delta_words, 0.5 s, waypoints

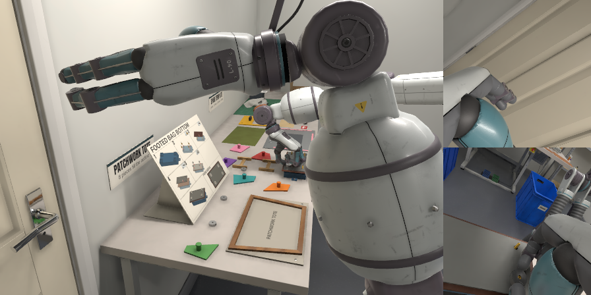R 285 588 1272, 1 100 0, 83 0 -56, 11, tips 24 36 133, 26 79 135, 9 55 92. L -120 48 419, -73 9 68, 66 -19 73, 119, tips 21 14 152, 30 -130 154, 6 -130 154. Base. Camera 636, 0 36 93, 100 1 0

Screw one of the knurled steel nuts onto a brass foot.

R left 1 away 1 tipaway 1 cw 17 close 11t501506497i501494497m500499496 L right 0 cw 1t500500500i500500500m500500500 B500500500
